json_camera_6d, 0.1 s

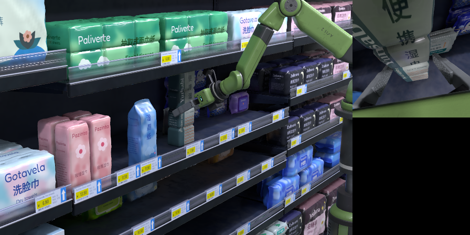R 35 -27 1979, -69 38 62, 59 -19 78, 104. Camera 572, 1 -97 -24
{"arm": {"position": [0.035, -0.027, 1.979], "rotation": [-0.418, -0.904, 0.095, 0.593, -0.192, 0.782], "gripper": 0.104}}

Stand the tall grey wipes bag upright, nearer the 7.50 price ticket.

{"arm": {"position": [0.014, -0.032, 1.992], "rotation": [-0.335, -0.942, 0.019, 0.586, -0.192, 0.787], "gripper": 0.104}}
